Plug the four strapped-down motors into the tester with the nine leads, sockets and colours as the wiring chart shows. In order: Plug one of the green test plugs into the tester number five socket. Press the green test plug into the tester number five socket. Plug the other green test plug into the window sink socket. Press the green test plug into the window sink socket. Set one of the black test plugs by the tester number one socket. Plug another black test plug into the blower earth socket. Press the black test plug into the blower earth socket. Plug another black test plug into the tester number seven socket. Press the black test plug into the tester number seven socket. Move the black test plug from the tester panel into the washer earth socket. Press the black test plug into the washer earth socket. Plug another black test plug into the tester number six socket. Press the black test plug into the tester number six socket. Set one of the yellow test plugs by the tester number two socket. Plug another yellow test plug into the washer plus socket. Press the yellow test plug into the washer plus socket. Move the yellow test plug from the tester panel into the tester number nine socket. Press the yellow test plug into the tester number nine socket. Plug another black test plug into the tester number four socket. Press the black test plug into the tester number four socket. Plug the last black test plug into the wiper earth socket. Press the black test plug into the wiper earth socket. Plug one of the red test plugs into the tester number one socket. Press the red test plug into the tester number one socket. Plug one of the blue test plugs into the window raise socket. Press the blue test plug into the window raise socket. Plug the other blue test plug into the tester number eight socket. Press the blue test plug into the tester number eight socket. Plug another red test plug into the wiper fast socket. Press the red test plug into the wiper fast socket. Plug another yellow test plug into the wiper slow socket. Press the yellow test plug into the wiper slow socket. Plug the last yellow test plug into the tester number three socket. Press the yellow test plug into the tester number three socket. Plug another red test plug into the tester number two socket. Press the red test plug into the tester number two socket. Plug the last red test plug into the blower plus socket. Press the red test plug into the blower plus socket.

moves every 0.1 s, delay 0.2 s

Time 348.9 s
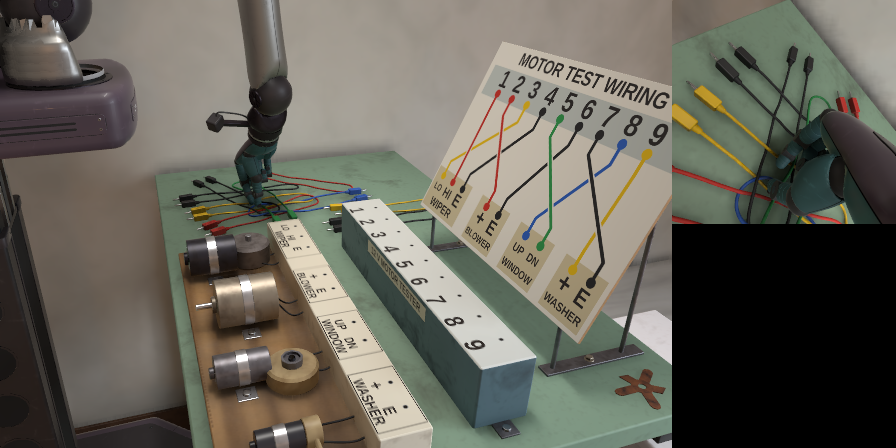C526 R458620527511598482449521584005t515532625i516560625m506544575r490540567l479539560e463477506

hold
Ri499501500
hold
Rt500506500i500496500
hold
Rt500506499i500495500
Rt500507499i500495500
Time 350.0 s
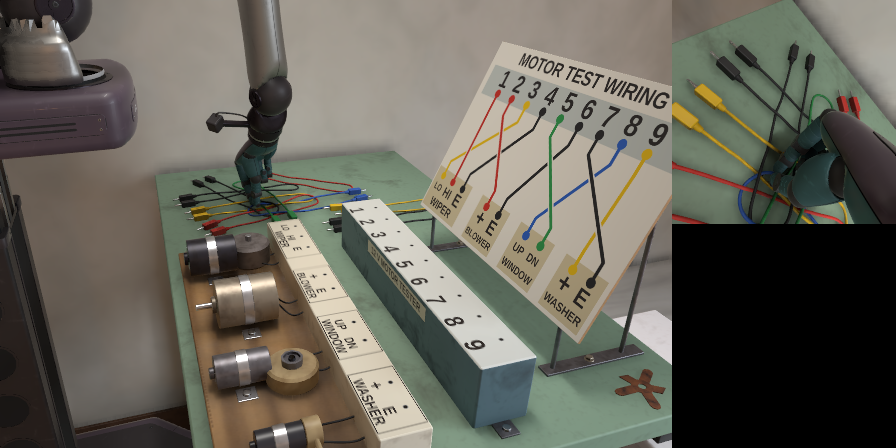C526 R458620527511598482449521584000t515540625i516553626m506544575r490540567l479539560e463477506

hold
Rt501507499
Rt501509496i501494498m500500499r500500499l500500499
Rt502516493i502486495m500500497r500500497l500500497
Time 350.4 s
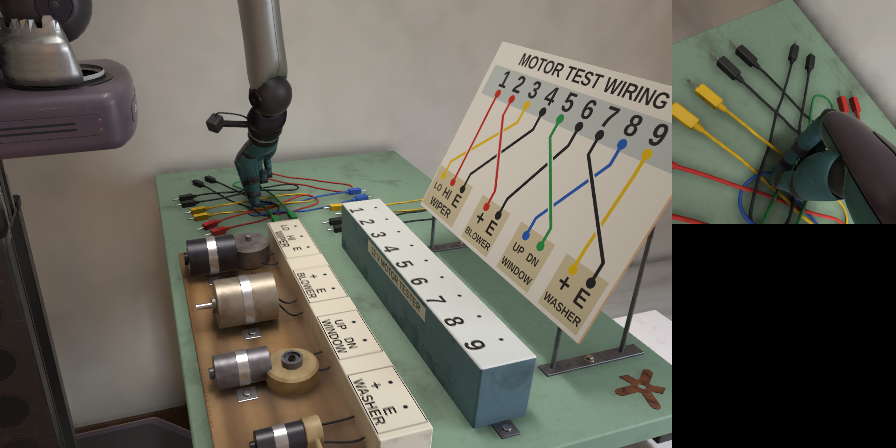C526 R458620527511598482449521584000t514541626i517551625m506544575r490540567l479539560e463477506

Rt503522490i504480491
Rm500500497r500500497
Ri504480491m500500497r500500497l501501498
Rt504522491m500500497l501500498
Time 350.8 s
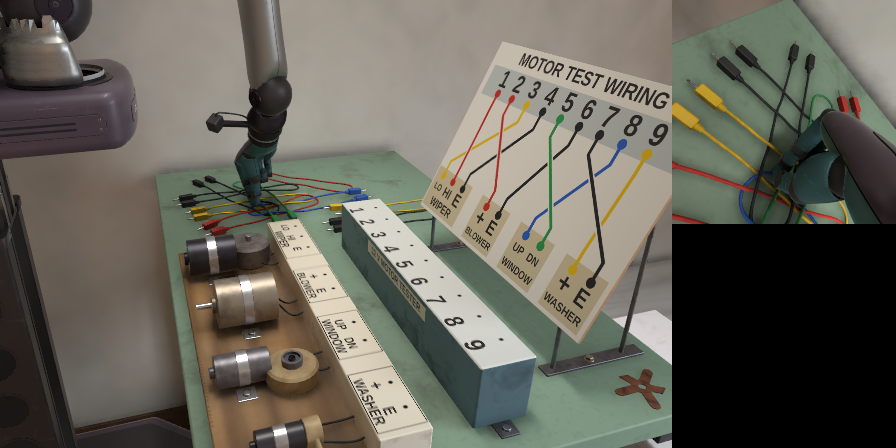C526 R458620527511598482449521584000t513541625i517550625m506544572r490540564l479539557e463477506

Rt504517493i503485493m500500499r500500499
Rt503505497i501498498m500500502r500500502l500500502
Rt502494499i499508500m500500505l500499503
Rt502492500i499510500r500500502
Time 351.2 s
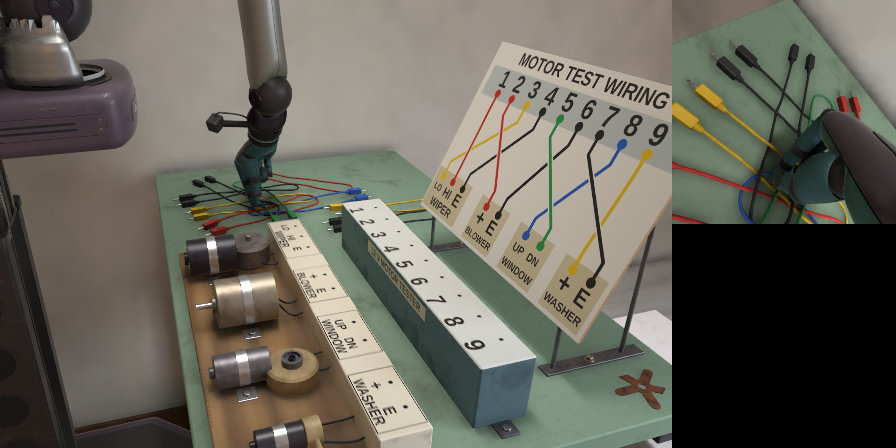C526 R458620527511598482449521584000t513541624i517550625m506544570r490540562l479540556e463477506

Rt501491501i498511501r500500502l500500502
Rt501493501i499506501r500500502
Rt500498500i499503501l500500501
Rt500501500
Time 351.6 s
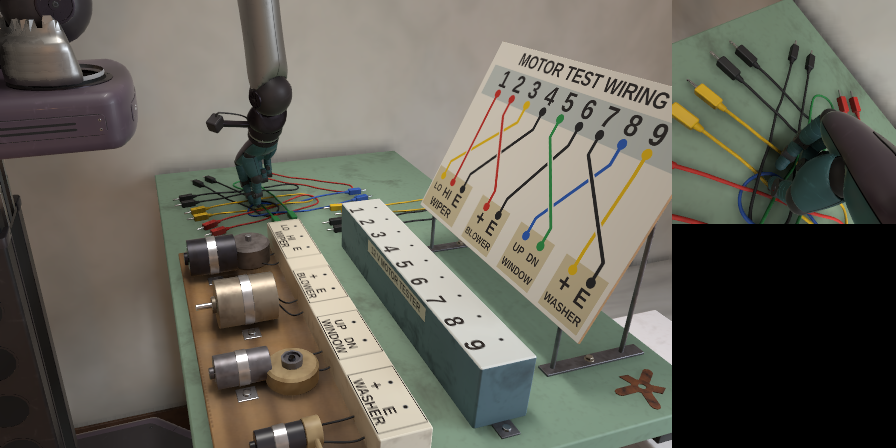C526 R458620527511598482449521584004t515533624i516559625m506544574r490540565l479539559e463477506

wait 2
Ri500503501
hold
Ri500504501
Ri499504501
R500501498502500501500
R501502496507500505500e516509483
R503503495512500508500i499505501
R503503495514500509500
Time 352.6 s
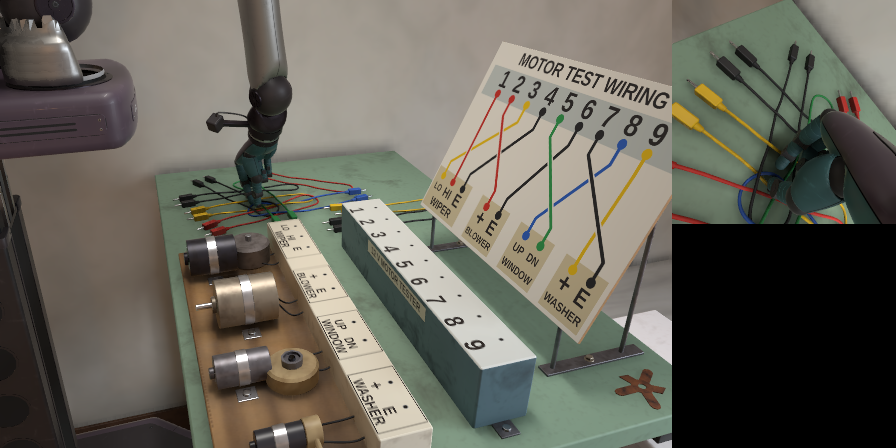C526 R458620527510598483449520584003t515534624i516559625m506544574r490540566l479539559e465477504

R502504496513500507500
Ri499505501
hold
hold
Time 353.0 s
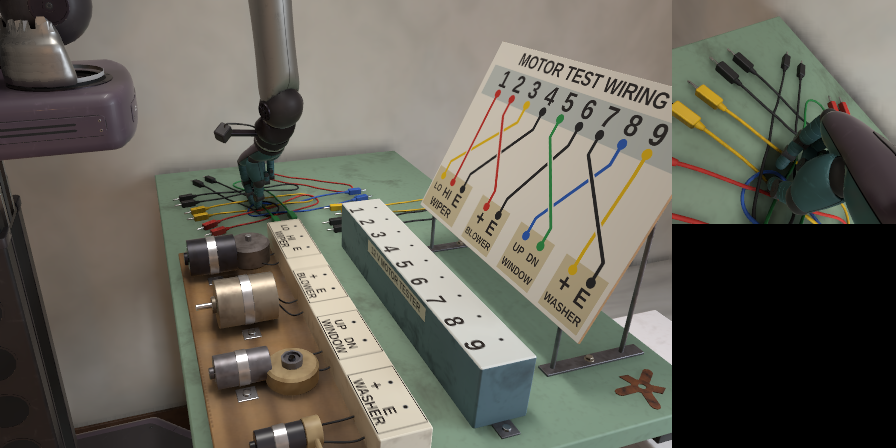C526 R459621526501600498448502585003t515534624i516559625m506544574r490540566l479539559e472482496

hold
Rt499504500i500496500
Ri501495500
Rt500503500i501495500
Rt499500500i501493500
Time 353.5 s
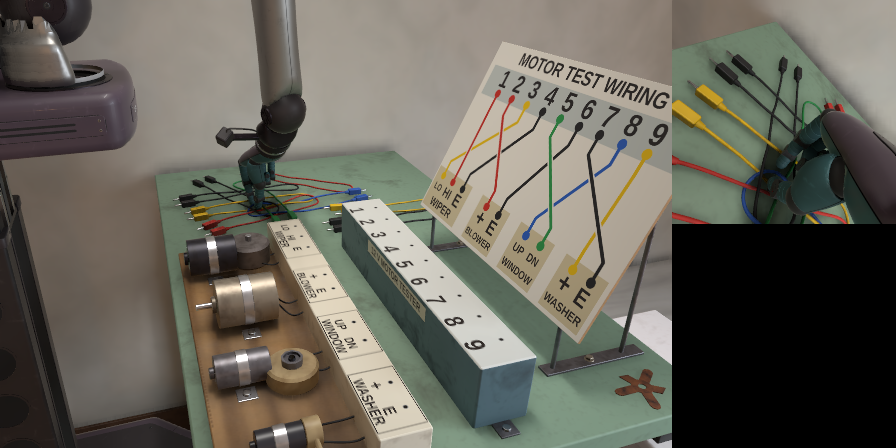C526 R459621526500600500448501585003t515534625i515560626m506544574r490540566l479539559e472482495

Ri500494500
Ri501493499
Ri501493498
Rt500506498
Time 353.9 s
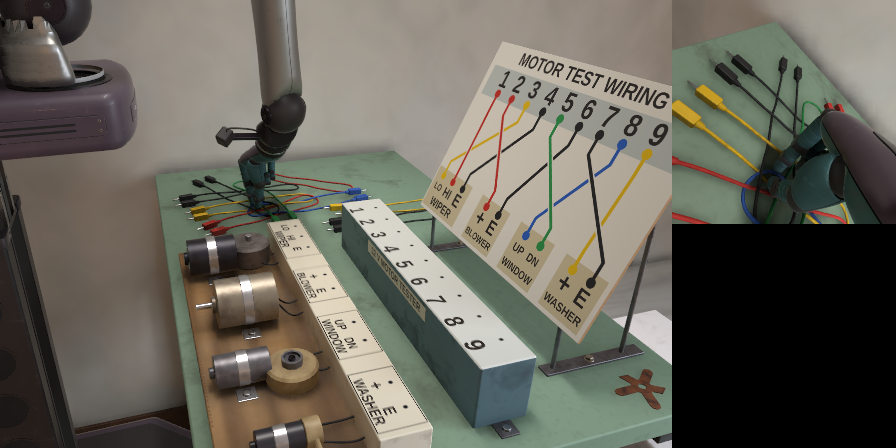C526 R459621526500600499448501585000t516534625i516553626m506544574r490540566l479539559e472482496

Rt501514496i502489496m500500497r500501498l500501498
Rt501520494i503483493r500500497l501500497
Rt501520493m500500497
Rt501521493i503483492m500500497r500500497l501501498
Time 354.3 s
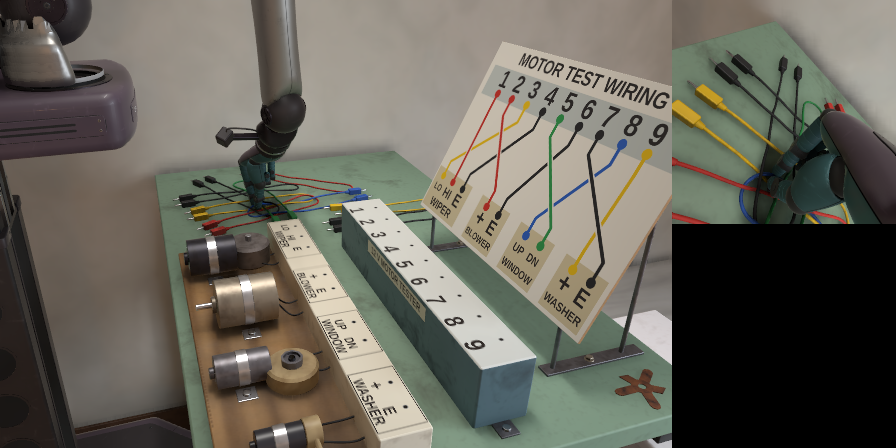C526 R459621526501600499448501585000t516535624i517549625m506544573r490540565l479539558e472482496

Rm500500497r500500497l501500498
Rm500500497l500500498
Rm500500497r500500497l500500498
R499502501m500500497l500500498
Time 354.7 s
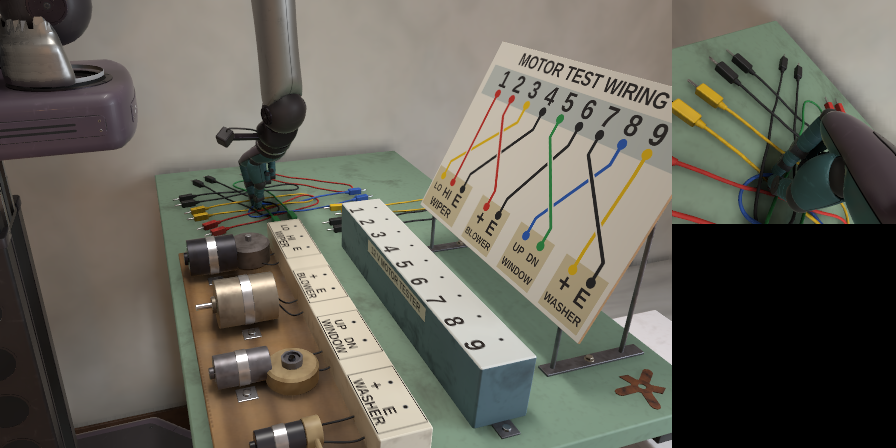C526 R459621525501600499448501585000t516536624i517549625m506544569r490540561l479540555e472482495

R499491501501501501500m500500497r500501497l500501498
R499478501501502501500m500500497l500501498
R499466500501503500500
R500459498500504500500m500501498r499501499l500501499
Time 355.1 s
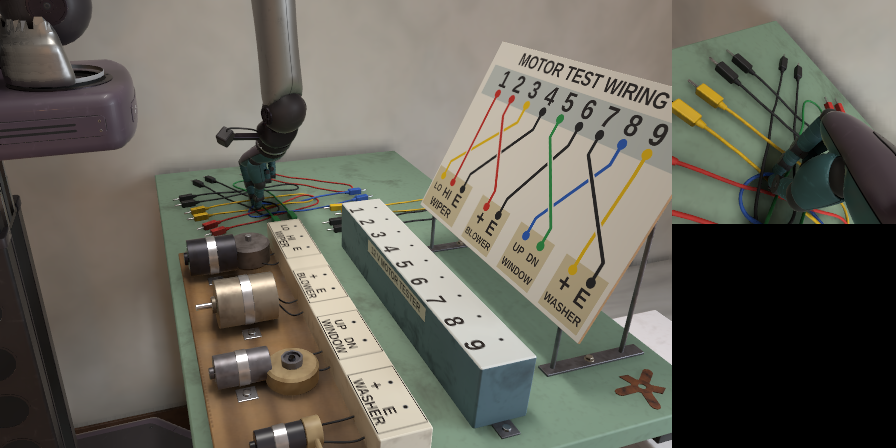C526 R459619526500600499448501586000t516537624i517550625m506544565r491540558l479540553e471479495

R501457496500504500500r499501499l500501499
R502457495500504500500
R504459493500503500500r500501499
R505463491500503500500
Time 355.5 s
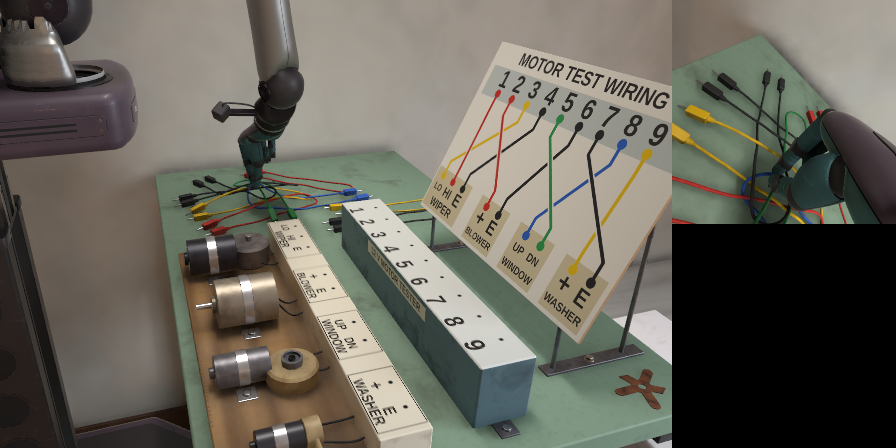C526 R460606526500600500452500588000t516538624i517550625m506545563r490541557l478542551e462466492

R504474492r500502499
R502486495
hold
hold
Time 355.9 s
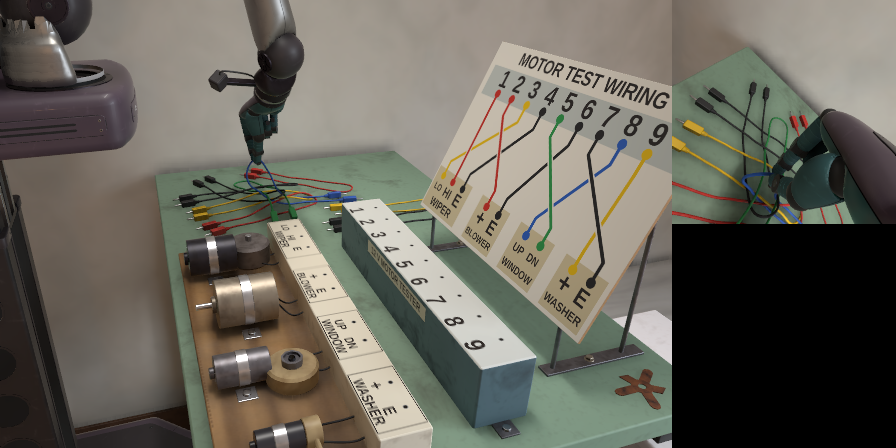C526 R461595523501600500455500589000t516538624i517550625m506545563r490543556l478542551e455458490

hold
hold
R504497487499502500500
R509496475497503499500
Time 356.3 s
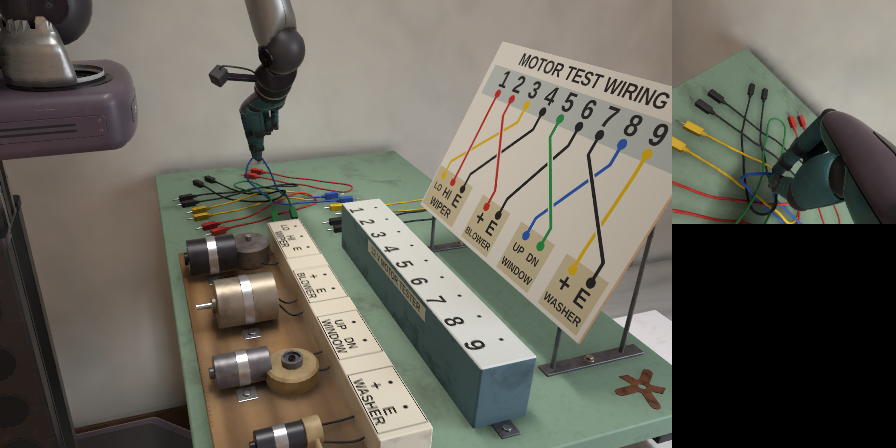C526 R461594523500600500455500589000t516538624i517550625m506545563r490543556l478542551e455458490

R513497464496504498500
R514499461496504498500
R515504461496504498500
R515509462495504498500
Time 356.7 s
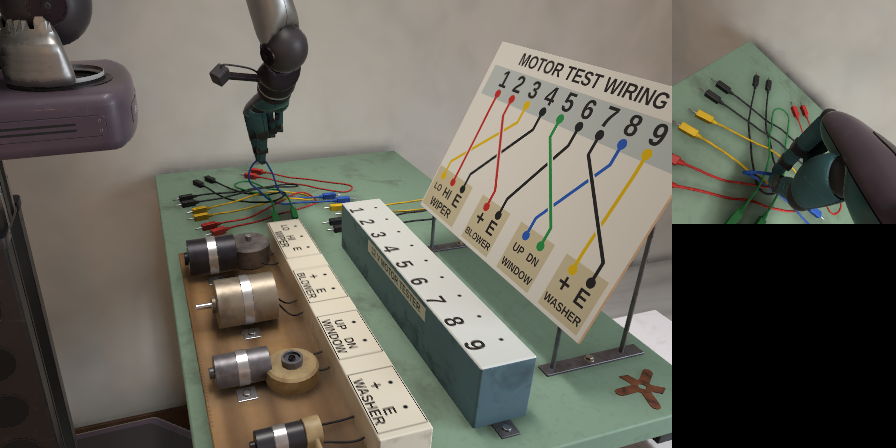C526 R465593513502600496459504591000t516538624i517550625m506545563r490543556l478542551e455456487

R515516464495504498500
R514521467495504498500e521515490
R512527471495504498500e524520491
R509531476495504498500
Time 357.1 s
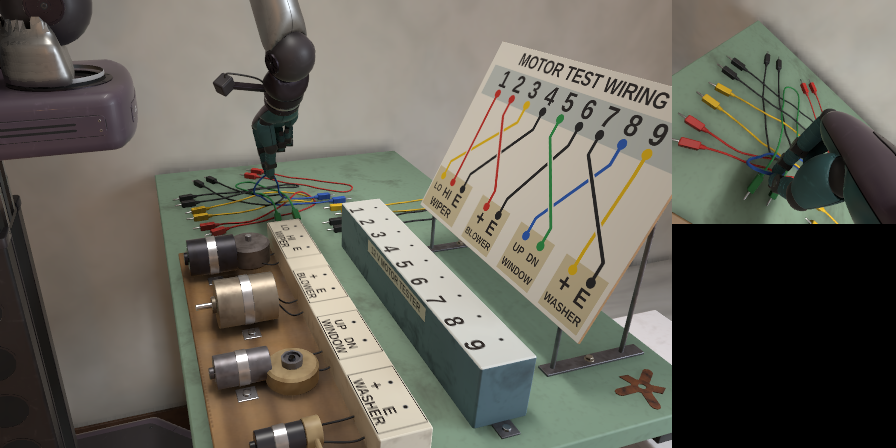C526 R471598501504599490463510592000t516538624i517550625m506545563r490543556l478542551e459459484

R507532482495504498500
R505530488496504498500
R502520493
R500510496498501499500
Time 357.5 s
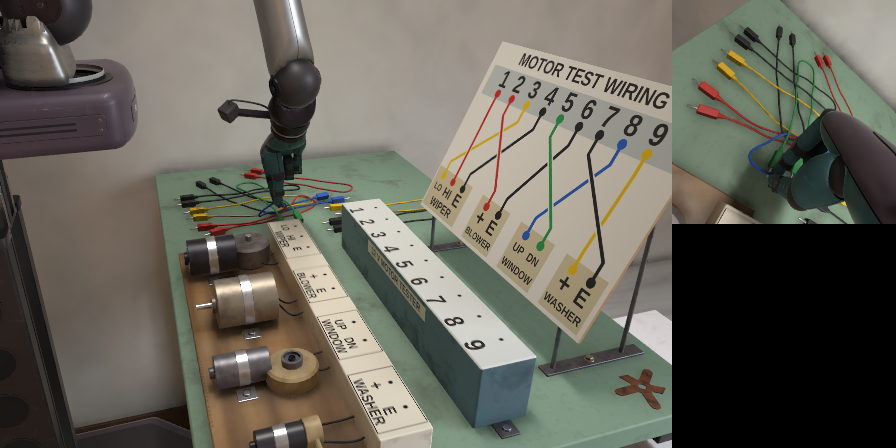C526 R474609494505599485468516593000t516538624i517550625m506545563r490543556l478542551e468467482

hold
hold
hold
hold
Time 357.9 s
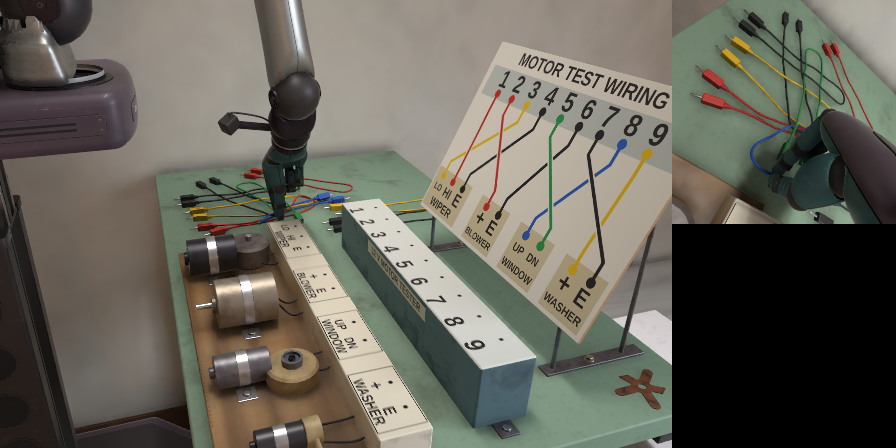C526 R474611493506598483469518593000t516538624i517550625m506545563r490543556l478542551e469469482

hold
R500500500
hold
hold
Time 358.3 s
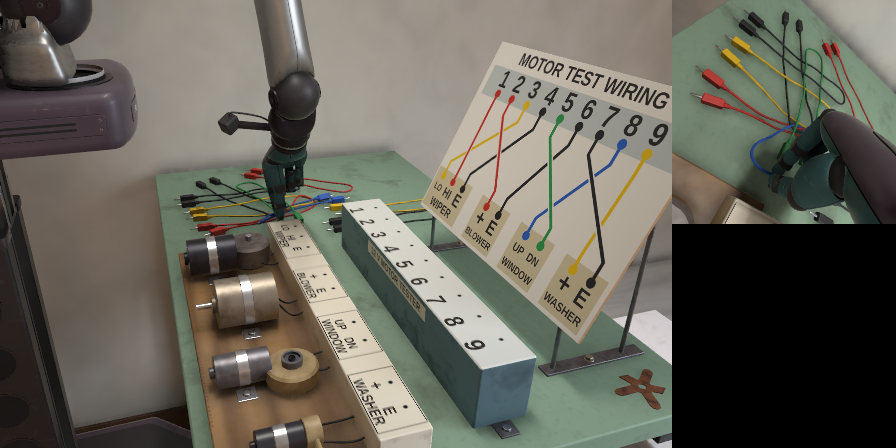C526 R474611493506598483469518593000t516538624i517550625m506545563r490543556l478542551e469469482

R499499500501500500500
hold
hold
hold
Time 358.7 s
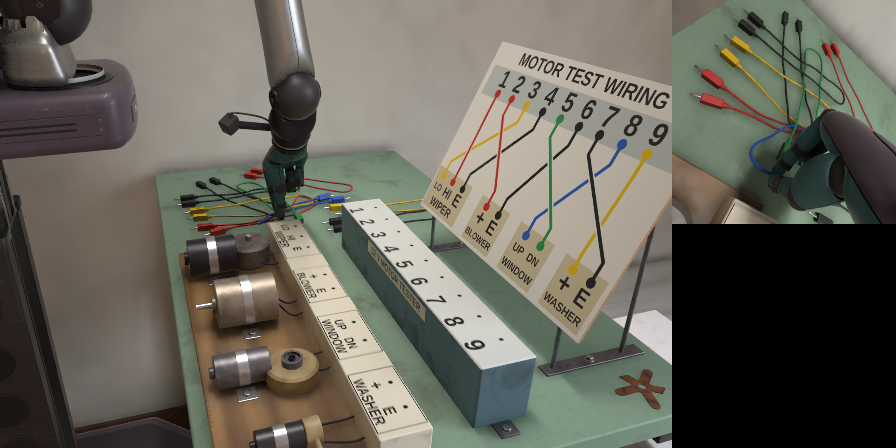C526 R474611494506598483469517593000t516538624i517550625m506545563r490543556l478542551e469469482

hold
R505504500
R510509500
R512515500
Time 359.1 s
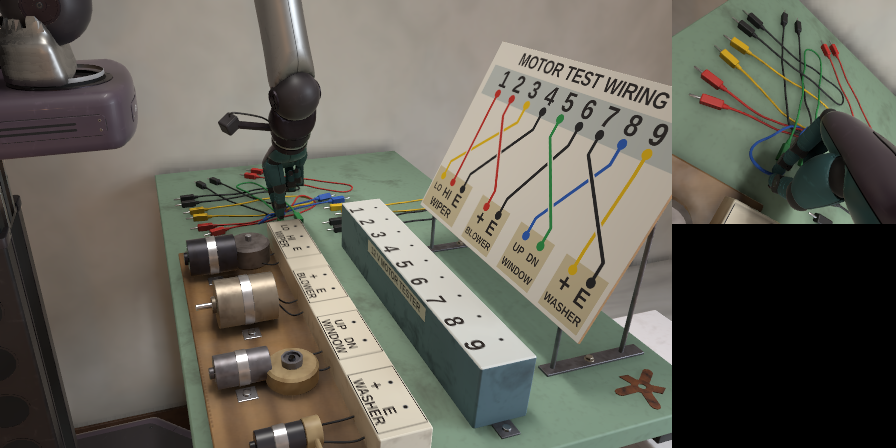C526 R474611494506599484469517593000t516538624i517550625m506545563r490543556l478542551e469469482

R510518500
R507518500
R504516500
R501510499
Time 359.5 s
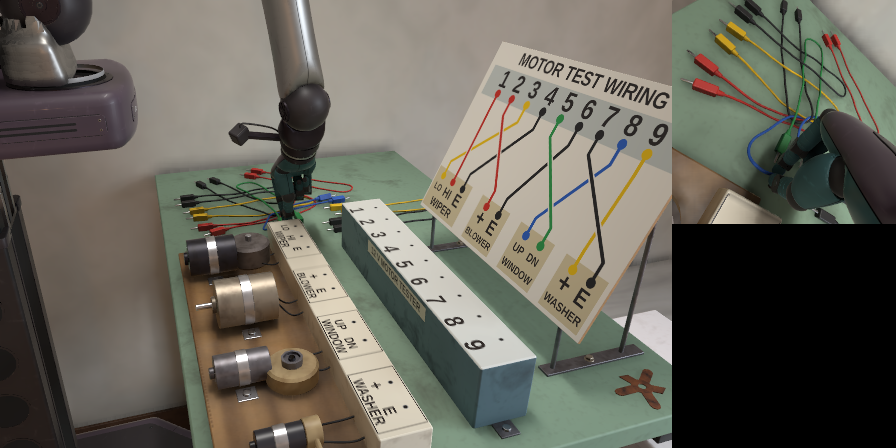C526 R478617494505598484469517593000t516538624i517550625m506545563r490543556l478542551e473475483

hold
hold
hold
hold
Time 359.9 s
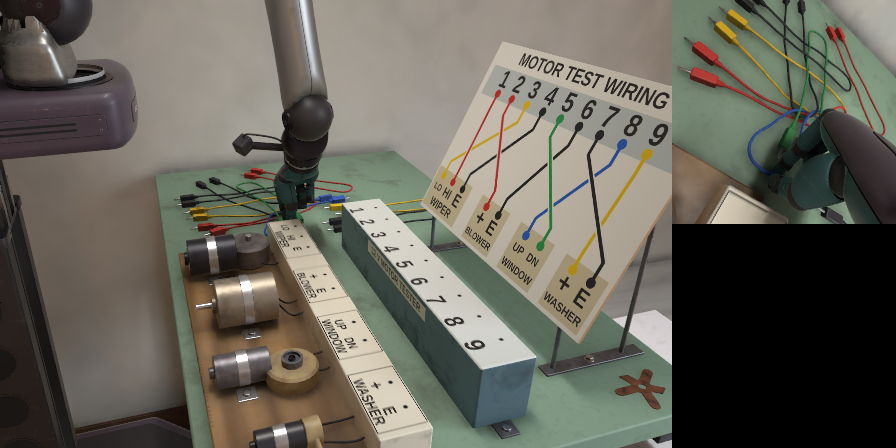C526 R479620494506598484469517593000t516538624i517550625m506545563r490543556l478542551e475477482

hold
hold
Rt500513495i502488495m500499502r500499502l500499501
Rt500504499i500500499m500499506r500499504l500499503
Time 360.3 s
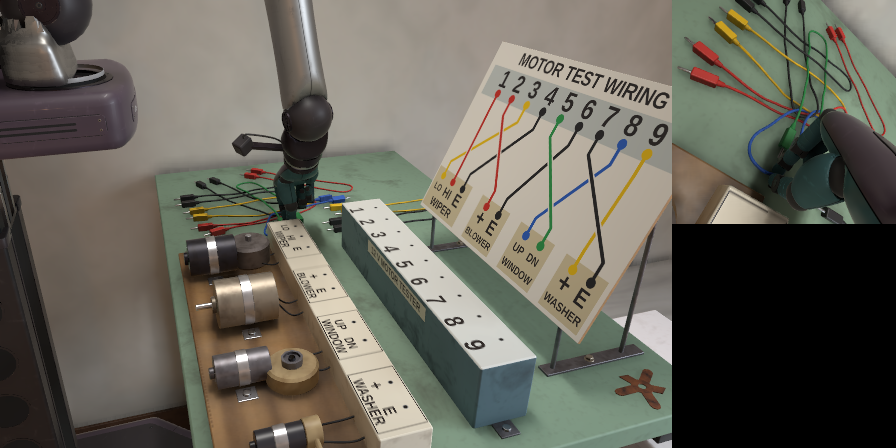C526 R479620494506598484469517593000t516538624i517550625m506545563r490543556l478542551e475477482

Rt499497500i499508500m500497509r500496507l501497506
Rt499496500i499509500m500499508r500498508l501498507
Ri499509500m500500503
Rm500500502
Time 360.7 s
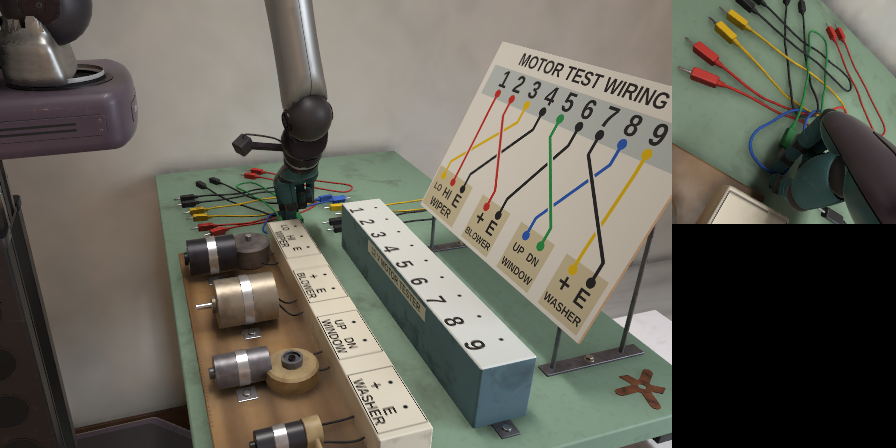C526 R479620494506598484469517593000t515536624i516556625m506542571r490540563l479539557e475477482

Ri500502500m500501502
Rr500500501
Ri500499500
hold
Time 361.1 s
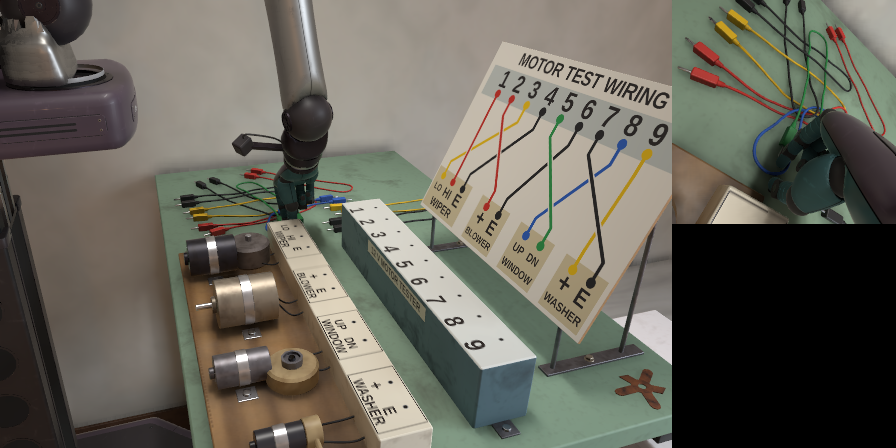C526 R479620494506598484469517593003t515534624i516561625m506543574r490540566l479539559e475477482

hold
hold
hold
hold
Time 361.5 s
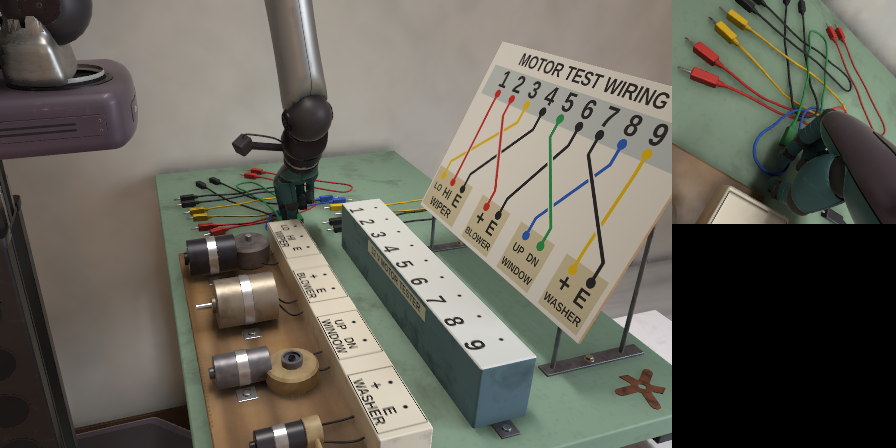C526 R479620494506598484469517593003t515534624i516560625m506544574r490540566l479539559e475477482

R499487501503499502500
R499474503506497504500
R498464505508495506500
R497462507509495507500t500501500
R497466508508495507500
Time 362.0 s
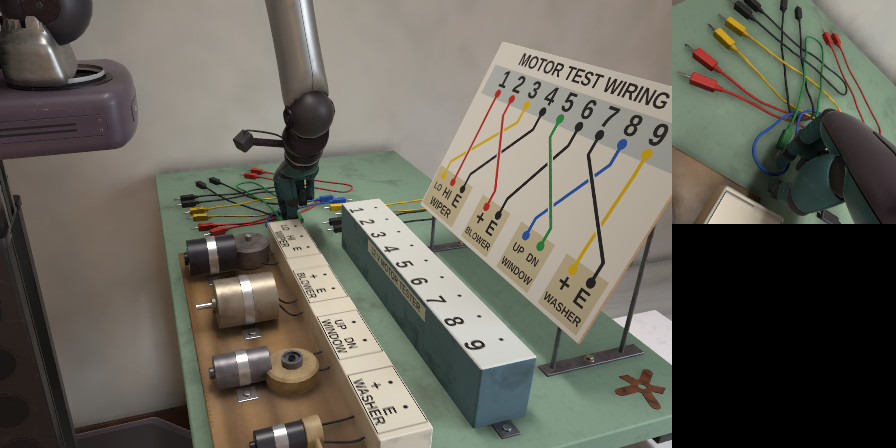C526 R479615495503599488467513593003t515534624i516560625m506544574r490540566l479539559e472473482

R497471508507496506500
R497481505
R498490503
hold
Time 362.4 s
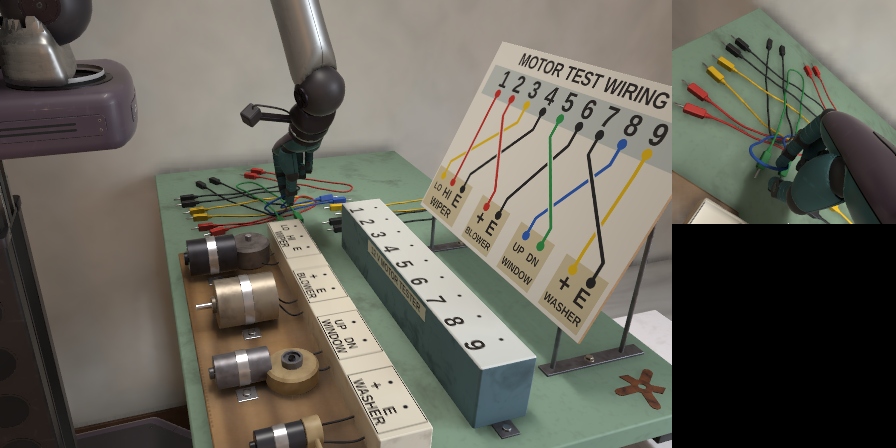C526 R477604498496600497461502592002t515534624i516560625m506544574r490540566l479539559e468468482

hold
hold
hold
hold
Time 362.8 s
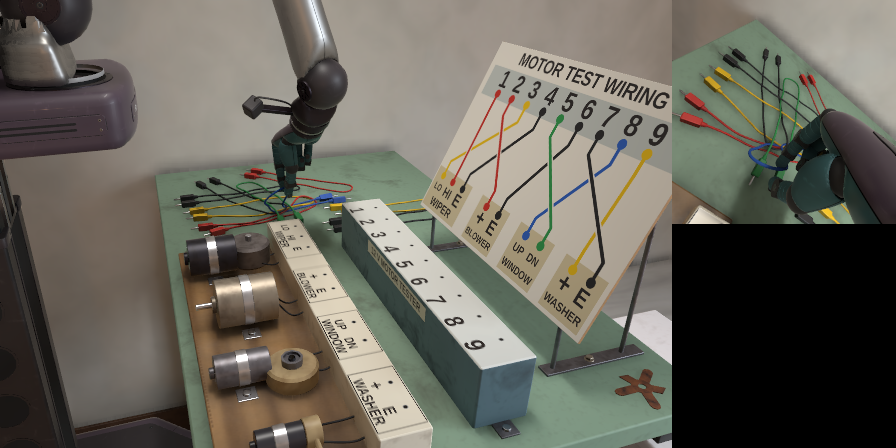C526 R477602499495600498461500592002t515534624i516560625m506544574r490540566l479539559e468467482

hold
hold
hold
hold
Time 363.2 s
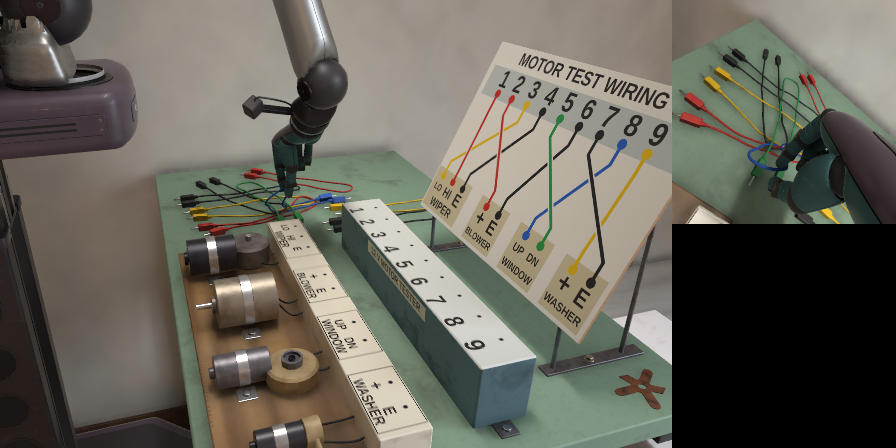C526 R477602499495600498461500592002t515534624i516560625m506544574r490540566l479539559e468467482

hold
hold
hold
hold
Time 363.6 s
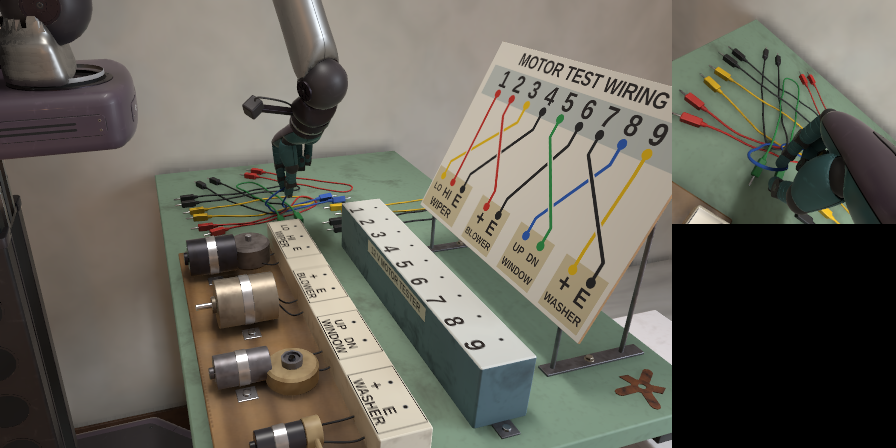C526 R477602499495600498461500592002t515534624i516560625m506544574r490540566l479539559e468467482

hold
hold
hold
hold
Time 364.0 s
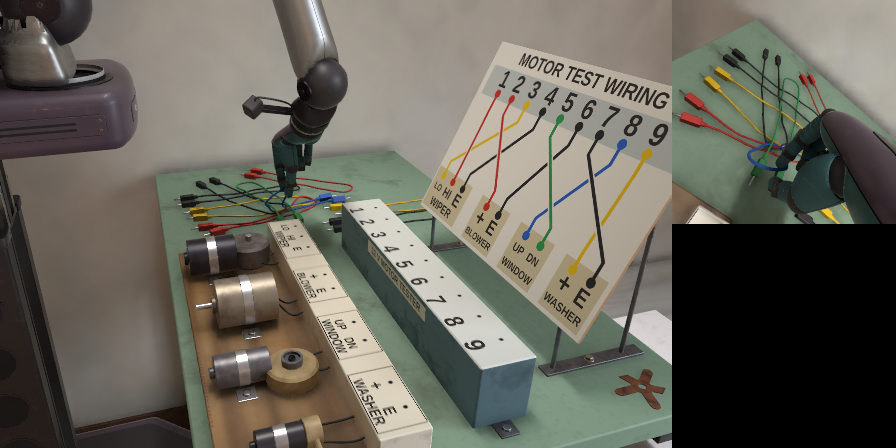C526 R477602499495600498461500592002t515534624i516560625m506544574r490540566l479539559e468467482

hold
hold
hold
hold
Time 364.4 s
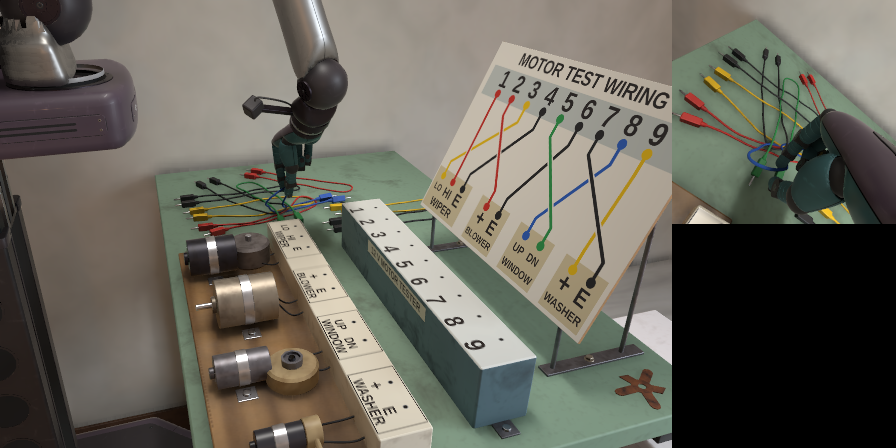C526 R477602499495600498461500592002t515534624i516560625m506544574r490540566l479539559e468467482

hold
hold
hold
hold
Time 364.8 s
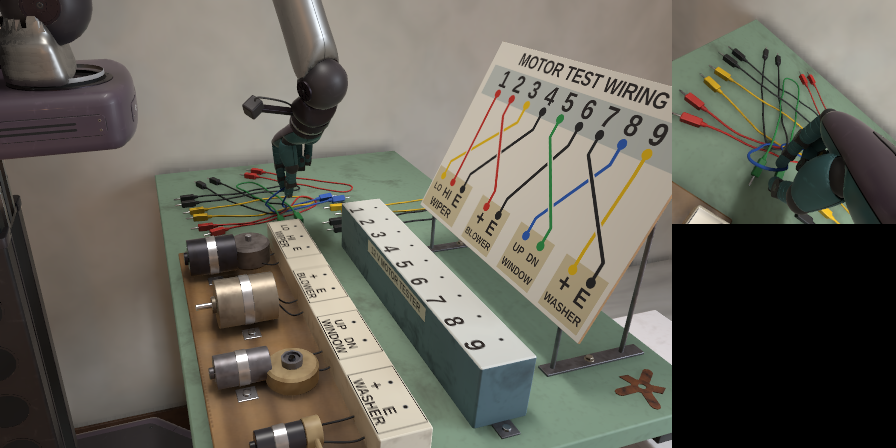C526 R477602499495600498461500592002t515534624i516560625m506544574r490540566l479539559e468467482

hold
hold
hold
hold
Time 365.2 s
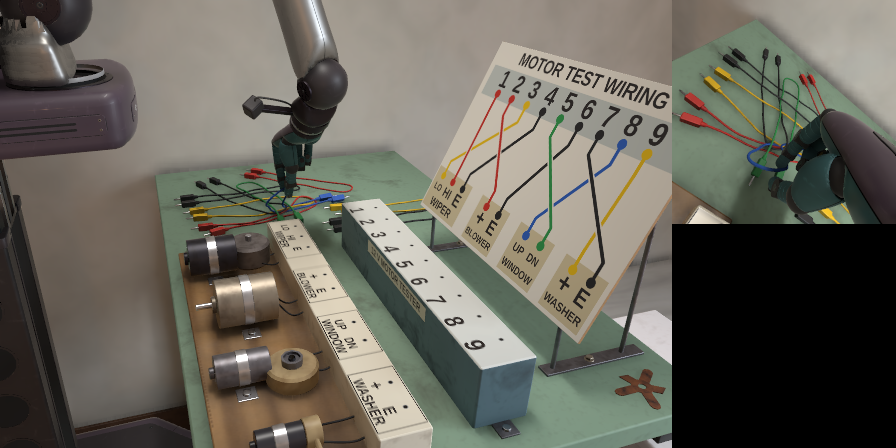C526 R477602499495600498461500592002t515534624i516560625m506544574r490540566l479539559e468467482

hold
hold
hold
hold
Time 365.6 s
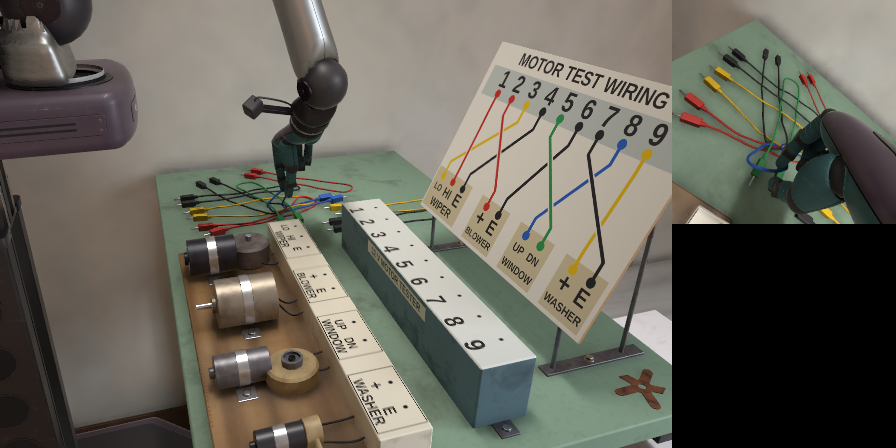C526 R477602499495600498461500592002t515534624i516560625m506544574r490540566l479539559e468467482

R500491499t500498500i499501500
R500482499500498501500
R499475499499494503500i500501500
R498474500498490505500
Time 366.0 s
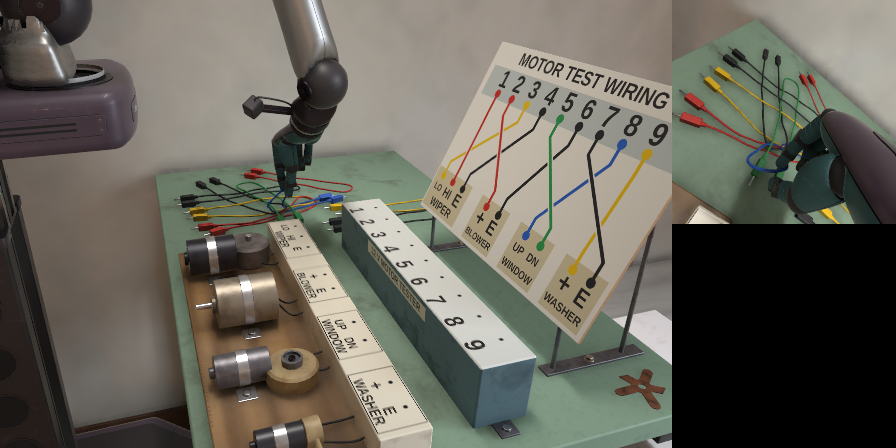C526 R477601499495600498460500592003t515534624i515561625m506544574r490540566l479539559e466466482

R499474501497488506500
R499476501497488506500
R499483500497491504500e492494505
R498491500
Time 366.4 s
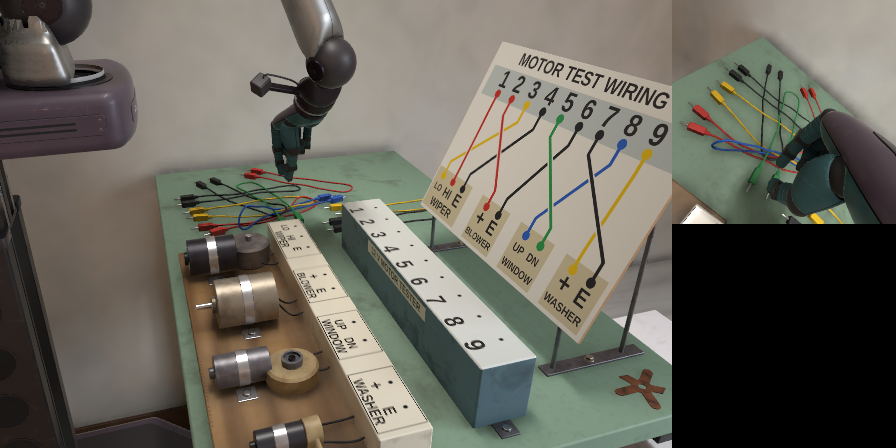C526 R477592499491599495451500587005t515533624i516561625m506544574r490540566l479539559e461462485

hold
hold
hold
R492500505499493502500
